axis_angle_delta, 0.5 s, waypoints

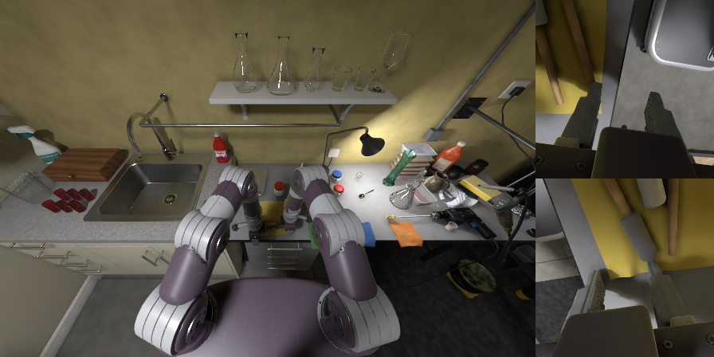R 451 -108 822, 1 0 -100, 100 1 1, 48. L 396 58 830, -8 -1 -100, -100 0 8, 48. Base. Head 0 48. Camera 23 -1 1698, 67 0 -74, 0 -100 0

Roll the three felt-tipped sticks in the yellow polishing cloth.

right position: -0.1 0.1 -1.0
left position: -0.8 -0.7 -1.0; rotation: 0.14 0.99 -0.05 0.9
